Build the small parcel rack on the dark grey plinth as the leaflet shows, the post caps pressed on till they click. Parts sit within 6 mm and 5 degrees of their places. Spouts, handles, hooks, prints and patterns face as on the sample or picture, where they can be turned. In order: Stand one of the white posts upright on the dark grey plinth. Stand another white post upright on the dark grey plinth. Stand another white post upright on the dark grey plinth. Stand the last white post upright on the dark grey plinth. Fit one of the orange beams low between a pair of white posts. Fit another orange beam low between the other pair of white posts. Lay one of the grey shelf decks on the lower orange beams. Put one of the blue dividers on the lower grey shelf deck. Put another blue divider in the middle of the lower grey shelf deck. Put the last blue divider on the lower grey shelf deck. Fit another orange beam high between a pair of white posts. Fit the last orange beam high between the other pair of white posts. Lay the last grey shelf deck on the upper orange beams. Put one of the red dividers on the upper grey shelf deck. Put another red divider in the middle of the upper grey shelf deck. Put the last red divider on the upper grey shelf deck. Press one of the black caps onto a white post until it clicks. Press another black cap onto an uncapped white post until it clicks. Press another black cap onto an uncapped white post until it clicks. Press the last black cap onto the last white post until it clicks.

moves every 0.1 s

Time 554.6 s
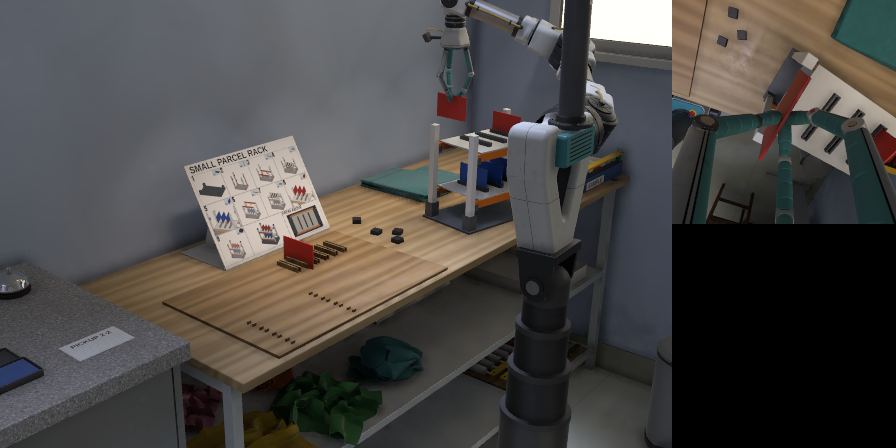C520 R583628878501600501577498564000t500491699i505503699m496503699e651588824

R558493539
R558499539501502499500
R557510538501502499500
R553521534501502499500
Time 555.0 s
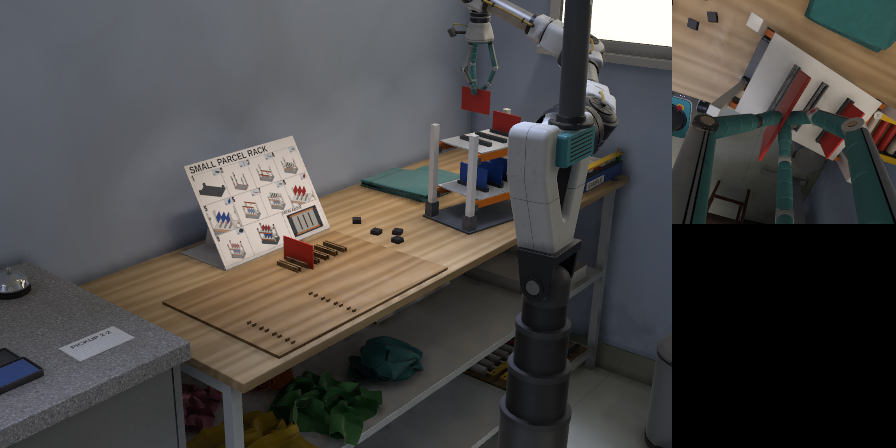C520 R603628891502600501578498562000t500491699i505503699m496503699e656589823

R542534527501502499500
R529542518e514516500
R516540509
R507530502
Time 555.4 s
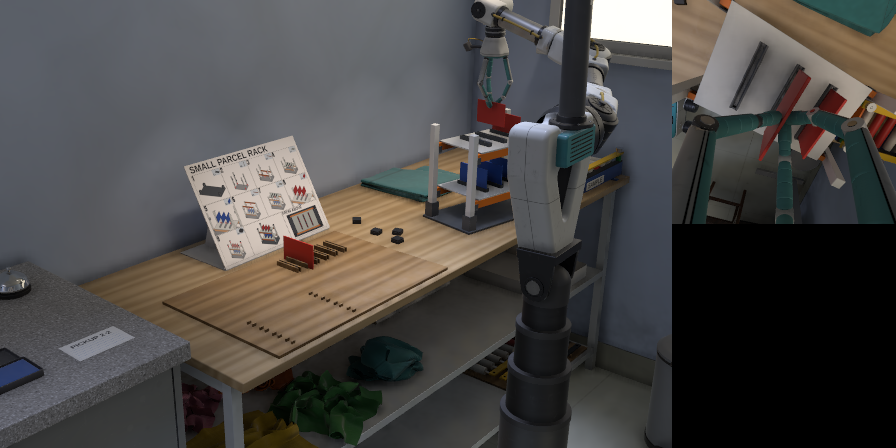C520 R614641900503600502579497561000t500491699i505503699m496503699e661594823

R502516499
R500507498
hold
hold
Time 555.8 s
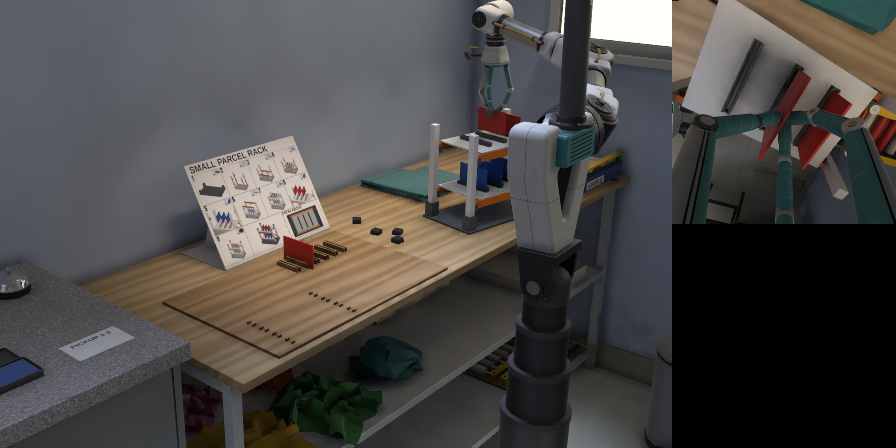C520 R615645900503600502579497561000t500491699i505503699m496503699e663596823

R500498497
hold
R500498497
R500499497501501501500
R501501497
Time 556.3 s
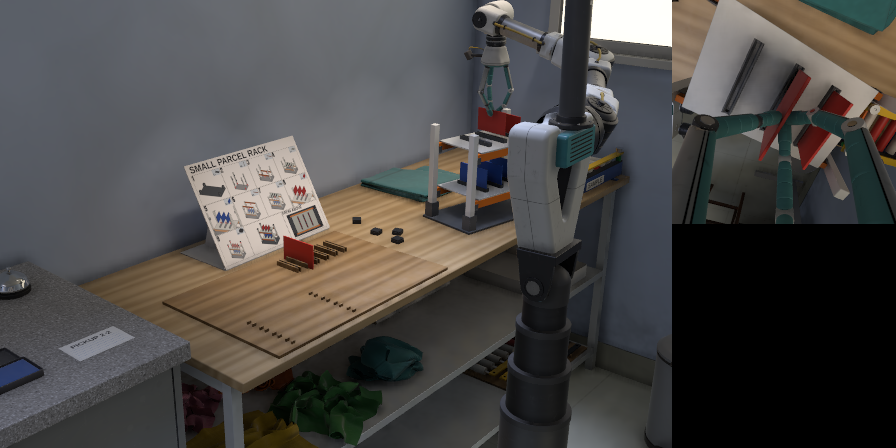C520 R615646900502600503580497560000t500491699i505503699m496503699e663596823

R501502496501501502500
R501503496
R500504497
R500505498
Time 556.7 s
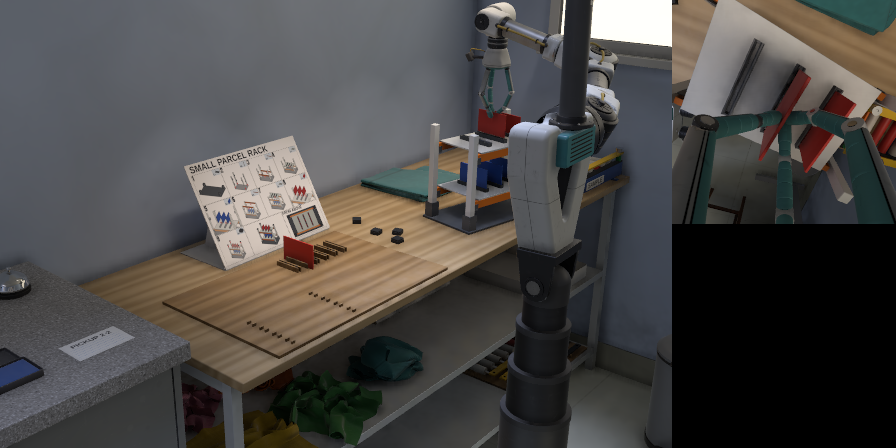C520 R615647899501600503580498560000t500491699i505503699m496503699e666597823

R500505498
R500505498
R500505497
R500505497
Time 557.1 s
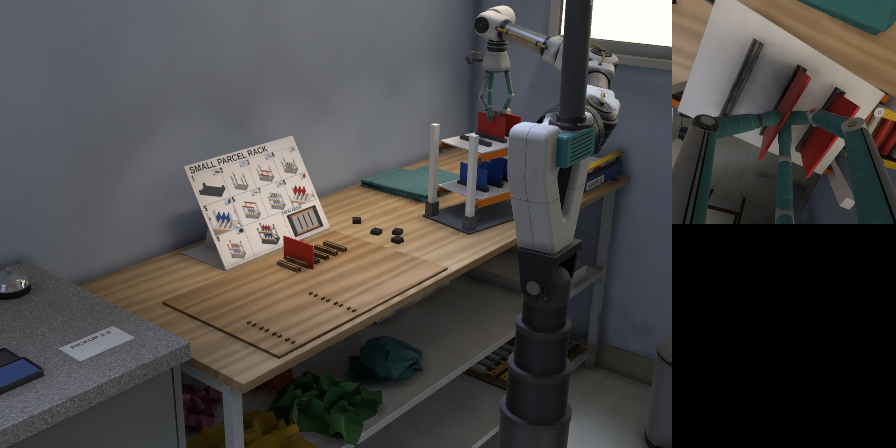C520 R615649899501600503580498560000t500491699i505503699m496503699e666598823

R500505498
R500504498
R500503498
hold
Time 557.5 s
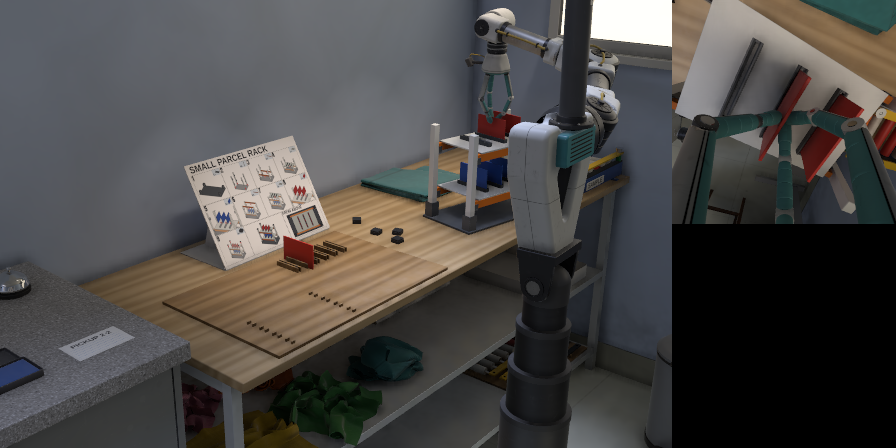C520 R615651899501600503580498560000t500491699i505503699m496503699e667599823

hold
R500499498
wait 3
Rt500510497i488493495m512493495
Rt500504499i495497498m505497498
Rt500499500i501500500m499500500
Rt500499500i501500500m499500500
Rt500499500i501501500m499501500
Rt500498500i502501500m498501500
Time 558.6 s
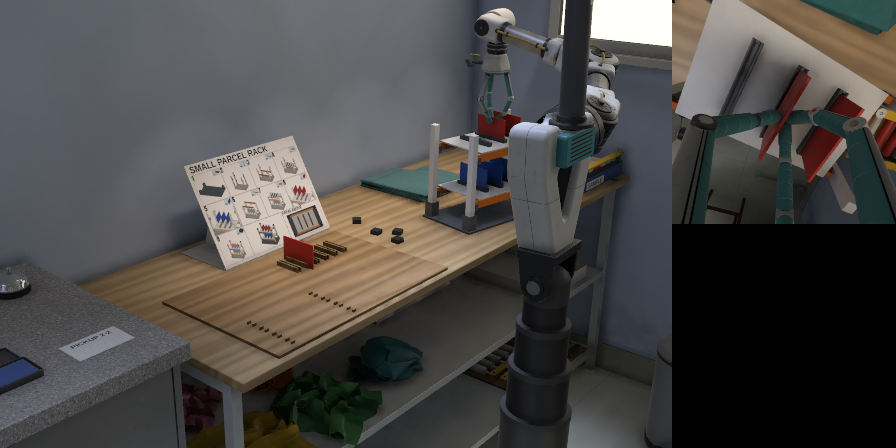C520 R615651899501600503580498560004t500489699i507505699m495505699e667599823

Rt500496500i504502500m495502500
Rt500491500i509504500m490505500
Rt500494500m491504500
hold
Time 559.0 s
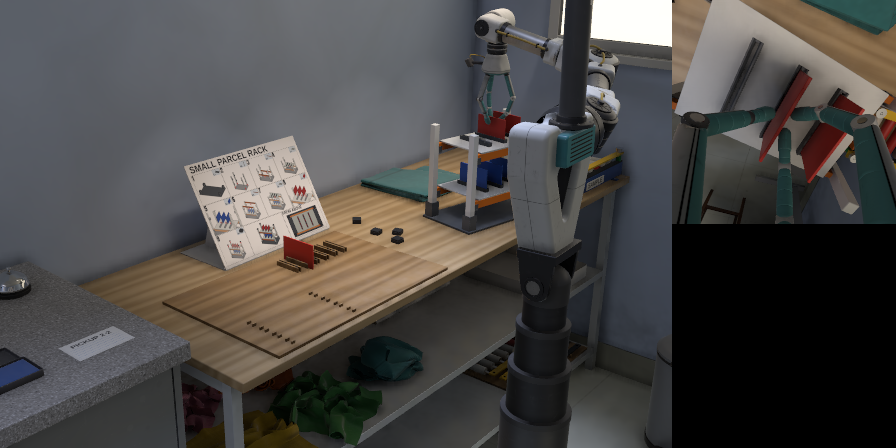C520 R615651899501600503580498560022t500481699i514508699m486509699e667599823

hold
hold
hold
hold
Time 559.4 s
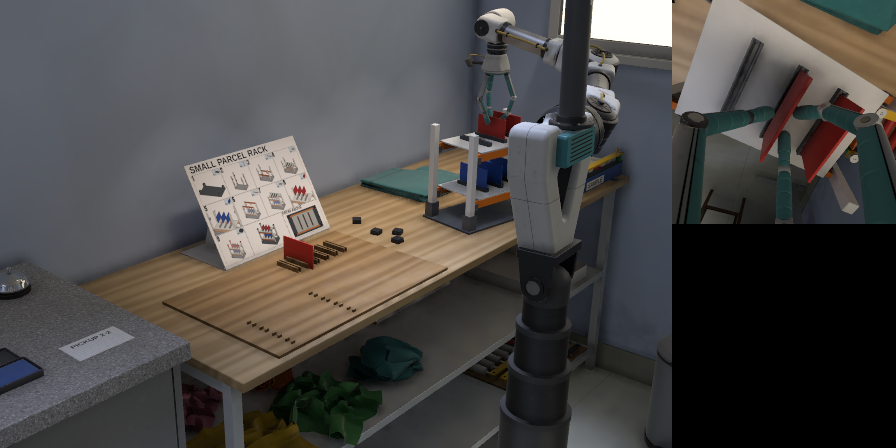C520 R615651899501600503580498560024t500481699i516509699m484510699e667599823

R500498498
hold
hold
hold
